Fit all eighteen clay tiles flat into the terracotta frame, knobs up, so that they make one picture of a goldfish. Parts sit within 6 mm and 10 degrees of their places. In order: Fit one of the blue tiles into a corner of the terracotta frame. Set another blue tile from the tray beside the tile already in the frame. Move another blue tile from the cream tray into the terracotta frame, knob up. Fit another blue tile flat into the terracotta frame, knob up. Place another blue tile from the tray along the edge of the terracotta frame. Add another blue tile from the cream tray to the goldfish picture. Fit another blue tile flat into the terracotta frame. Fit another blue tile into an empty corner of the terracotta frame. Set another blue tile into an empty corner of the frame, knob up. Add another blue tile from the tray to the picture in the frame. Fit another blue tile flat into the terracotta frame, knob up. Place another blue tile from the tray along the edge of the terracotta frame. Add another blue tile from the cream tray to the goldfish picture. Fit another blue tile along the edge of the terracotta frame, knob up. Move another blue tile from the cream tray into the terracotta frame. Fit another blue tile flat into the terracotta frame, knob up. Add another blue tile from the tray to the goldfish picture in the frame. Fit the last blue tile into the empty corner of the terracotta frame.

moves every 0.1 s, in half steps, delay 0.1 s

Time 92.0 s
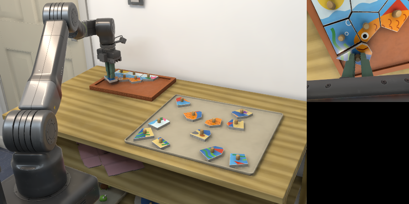C525 R441659653500600500576500435011e416568569

R502512499
R500510500
R500506500
hold
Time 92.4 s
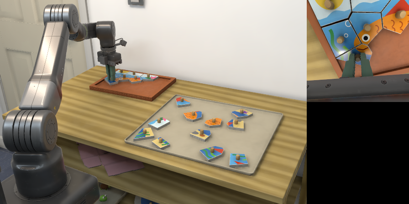C525 R441662653500600500576500435011e416570570

hold
R500500497500500500517
hold
hold
hold
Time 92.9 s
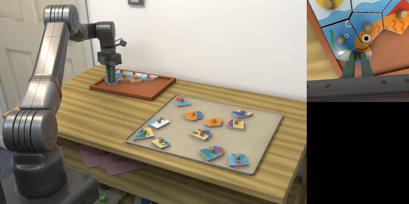C525 R441662653500600500576500435021e416570570

R500494497
R500478497
R502462496502502499500
R508448484502508499500
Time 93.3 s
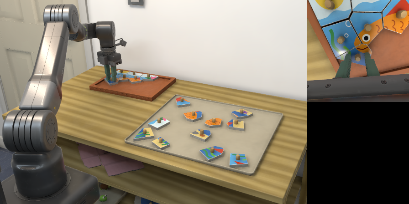C525 R441661653500600500576500435028e416570570

R517444467503516498500
R532456443505524496500
R541474423505530496500
R549488409504532495500
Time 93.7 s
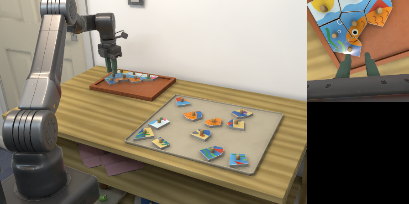C525 R444651647502600502569500427028e417559563

R552496404504532495500
R553498401504532495500
R554498400502532493500
R553498401502532493500
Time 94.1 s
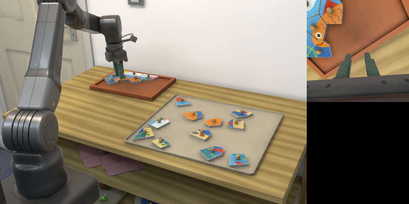C525 R455650627506600504549501413028e421546550

R553498401501532494500
R552498400501532494500
R552500400502532493500
R553498401501532492500
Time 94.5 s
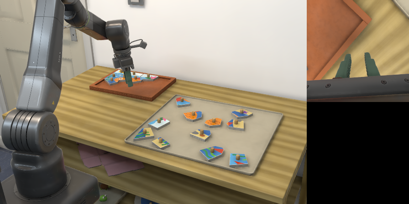C525 R467650606511599504527500404028e424537538

R553498401500532493500
R553498401500530493500
R553498401500530493500
R551500403500532493500
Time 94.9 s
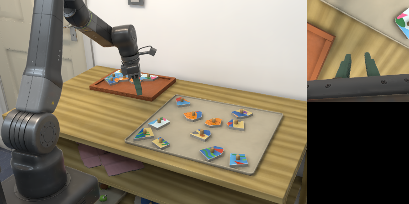C525 R478650585517599501504500400028e427532527

R551500403498532494500
R549502407498532494500
R544508416498532494500
R536522432497530492500
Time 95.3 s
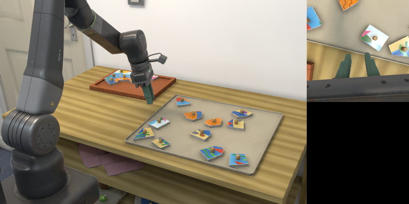C525 R490650564521598496480500402028e431529519

R527536449498526494500
R515536471499518496500
R506526485
R500512493499502498500
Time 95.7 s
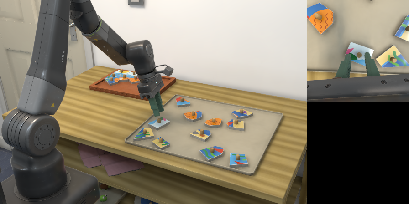C525 R496657553523597491462500408028e436530520

hold
hold
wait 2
R498500501
R497500502
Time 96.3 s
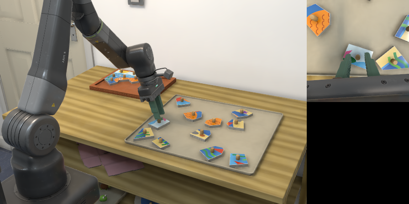C525 R496658552524597490461500408028e437531520

hold
hold
hold
R499510498
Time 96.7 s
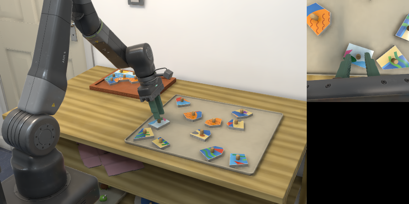C525 R496658553524597490461500408028e437531521

R496520498
R496522498
R499516498
R499510498
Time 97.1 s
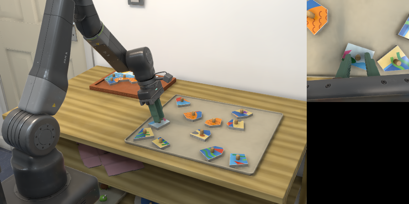C525 R495662553524597490461500408028e438533523

hold
hold
R499498498500500500479
hold
hold
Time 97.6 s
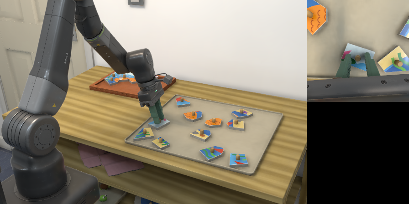C525 R495663552524597490461500408028e439533524

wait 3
R499498498500500500496
hold
hold
R499482498
R498462501
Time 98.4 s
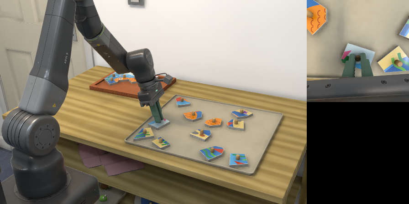C525 R495663552524597490461500408011e439533524

R499446511500490500500
R500442523500480500500
R500454543500470500500
R501472560502464499500
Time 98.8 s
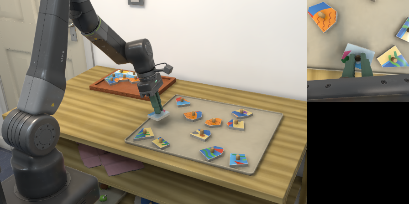C525 R495653555524597491467500405011e434530519

R502488572500462500500
R503496576500460500500
R503500579500460500500
R503500579502460499500
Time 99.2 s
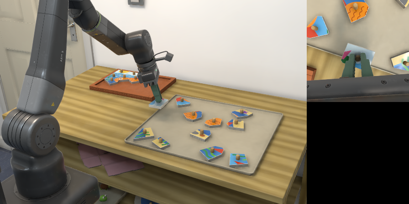C525 R496650570526597498495500400011e433531522

R503498579502460499500
R501498577500462500500
R501498577500462500500
R501498577501460502500
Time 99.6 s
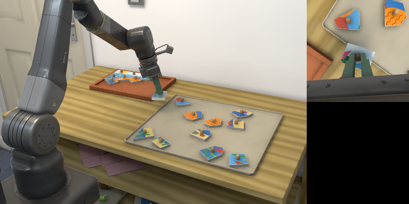C525 R497650587525597506525499403011e435535530

R501498577501460502500
R503498579502460499500
R501498577502460499500
R503498576500460500500
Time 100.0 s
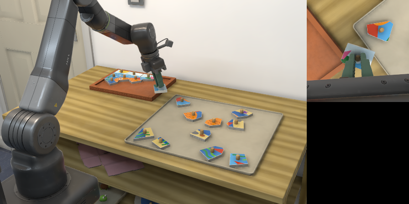C525 R497650604522597513552500415011e437541538

R504498578500462500500
R503498579502462499500
R501496577503460500500
R501496577501460502500
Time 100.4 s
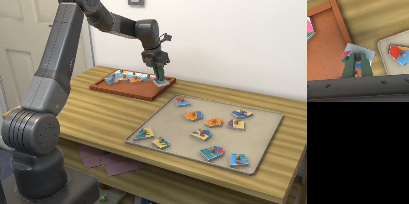C525 R498650622517597519575499433011e439548546

R503498576500460500500
R503500576502460499500
R502502572502460499500
R501506567500462500500
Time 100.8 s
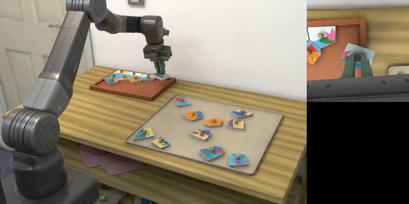C525 R499650639511597523591500459011e442558555

R501520554500464500500
R501532540502468499500
R501530522503478500500
R499520508501488502500
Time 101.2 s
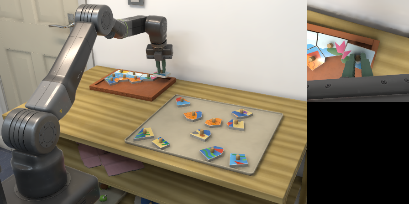C525 R499654651504597525599500485011e445571563

R500508500500496500500
hold
hold
hold
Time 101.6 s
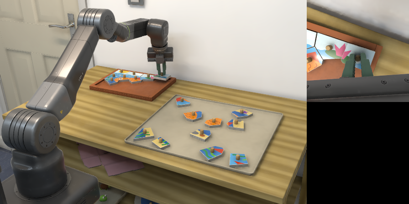C525 R499657652503597526599500490011e446574564

hold
R500502497
R500506497
R500510497
R500512497
R500514497
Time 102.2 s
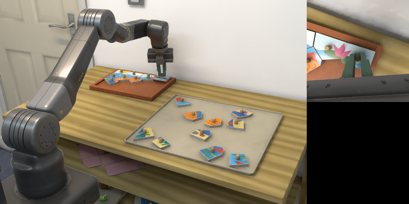C525 R499659652503597525599500490011e446574565

R502512499
R500506500
hold
hold
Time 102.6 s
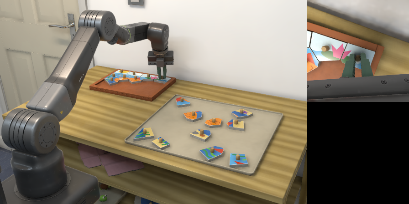C525 R500661652503597525599500490011e447576565

R499500498500500500517
hold
hold
hold
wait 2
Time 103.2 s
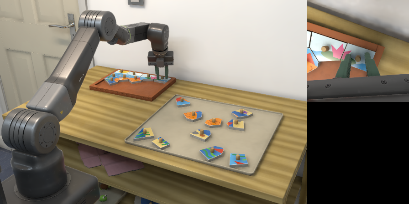C525 R500662652503597525599500490028e447576565

R500488497
R500472497
R500456490
R496446475497500500500
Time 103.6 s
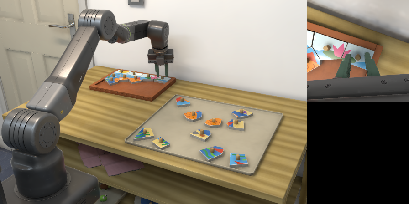C525 R500658652503597525599500490028e447575565

R491452449496500501500
R489470423496500501500
R486486403493500500500
R484494391493498500500
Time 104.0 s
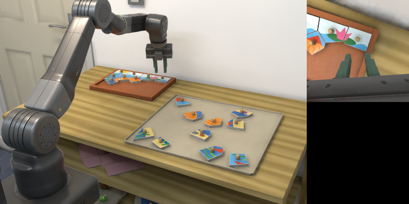C525 R498650640502597523599500490028e445563558

R483496387493498500500
R482498385493500500500
R482500385493500500500
R482500385493498500500
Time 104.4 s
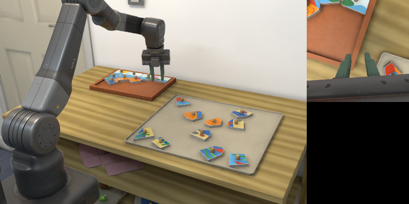C525 R494650615502598518600500490028e442548544

R482498385493498500500
R483498387493500500500
R483498387491500502500
R483498387491498502500
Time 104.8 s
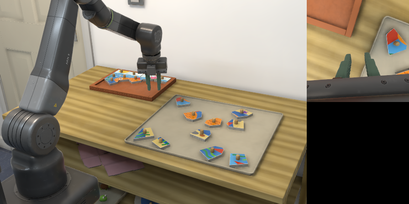C525 R491650591502599513600500491028e438537531

R481498386493498500500
R482500385493500500500
R483500387493500500500
R483498387493498500500
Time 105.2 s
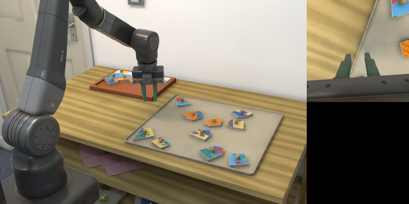C525 R487650566501600508600500492028e435530518

R483500389493498500500
R482506395493500500500
R484518411493500500500
R489534430493498500500
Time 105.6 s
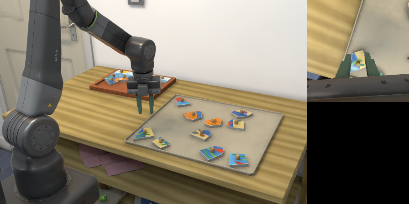C525 R484651543500600504600500493028e431525507

R493540455493500500500
R497534477
R498520491
R498508497
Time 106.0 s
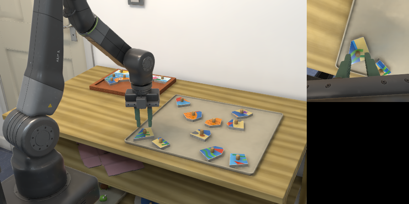C525 R482658535500600500600500493028e434525507

hold
hold
hold
R499510498
R500522497
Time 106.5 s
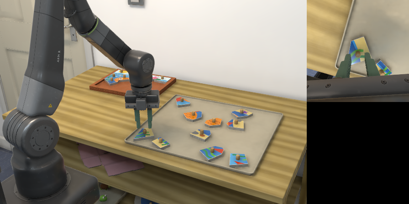C525 R482659535500600500600500493028e434526508

R500524497
R499518498
R497510500
hold
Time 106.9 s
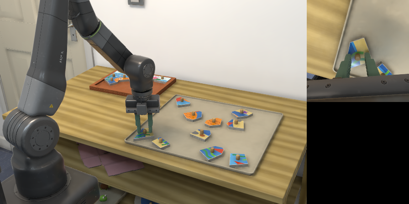C525 R482664534500600500600500493028e437528511

hold
R499498498500500500479
hold
hold
hold
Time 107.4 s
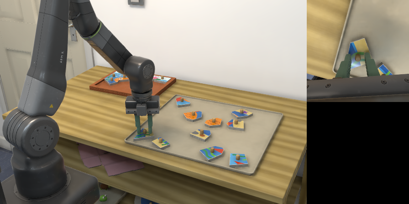C525 R482664534500600500600500493025e438528511

hold
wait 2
R500498500500500500496
R500498500500500500504
hold
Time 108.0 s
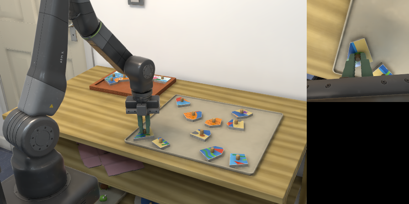C525 R482664535500600500600500493011e438528511

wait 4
R499482498
R498462501
R495444509500508500500
R487440520500520500500
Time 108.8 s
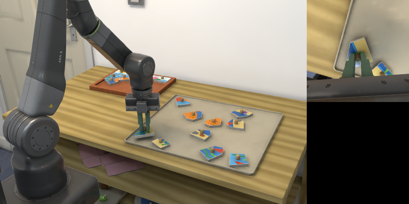C525 R482660535500600500600500493011e435526508

R479452539500530500500
R474470555500536500500
R470486566500538500500
R468494570500538500500
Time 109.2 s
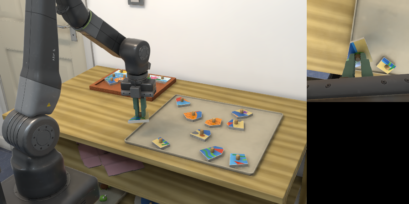C525 R479650542500600500596500473011e428524505

R466500571501538502500
R466500571503540500500
R468500570502540499500
R467498568500540500500
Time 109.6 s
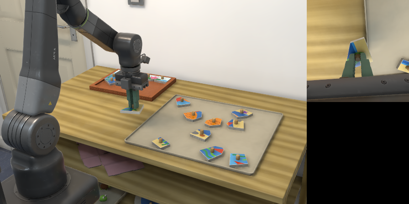C525 R472650558500600500584500446011e426525512

R468498570501538502500
R468498570501538502500
R467500568500540500500
R465500570502540499500
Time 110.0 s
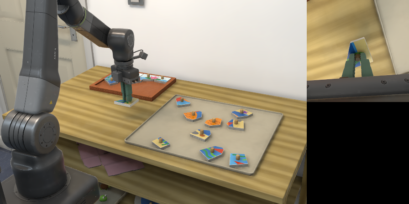C525 R465650573500600500565500424011e424528520

R466498571503538500500
R468498570501538502500
R467498568500538500500
R467498568500540500500
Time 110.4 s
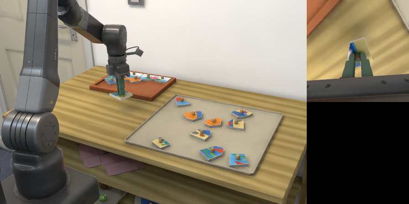C525 R458650589500600500541500409011e422531528

R468498570503540500500
R468500570503538500500
R467498568500538500500
R467498568500540500500
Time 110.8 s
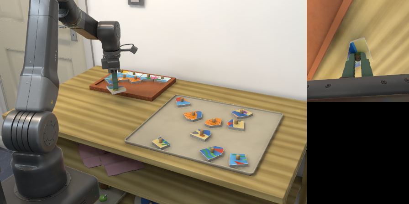C525 R451650605500600500512500401011e419536537

R468498570503540500500
R470498569503538500500
R468498567500538500500
R468498570500538500500
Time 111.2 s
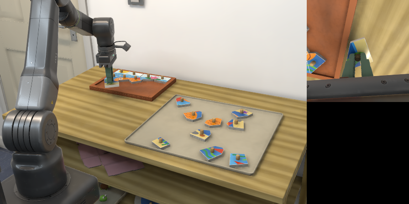C525 R444650620500600500483500401011e416542546

R468498570500538500500
R468498567503538500500
R470502563503540500500
R474508558500540500500
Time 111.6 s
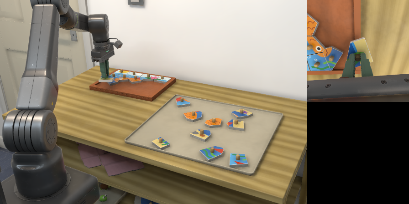C525 R437650635500600500456500410011e413550555

R478522547500536500500
R484534535502530499500
R492532519503520500500
R496522508501512502500
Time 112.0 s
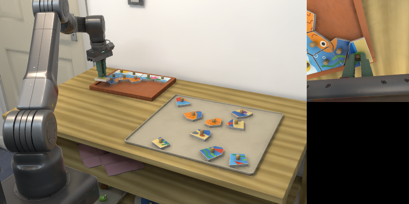C525 R432654646501600500433500426011e411559563

R498508501
hold
R500498497
hold
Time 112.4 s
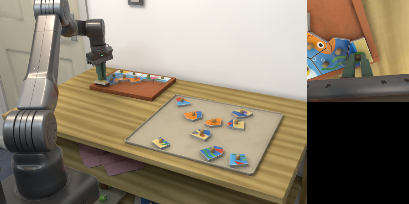C525 R431658648500600500429500429011e411562565

hold
hold
R502498496
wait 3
R500500497
R500504497
R500510497
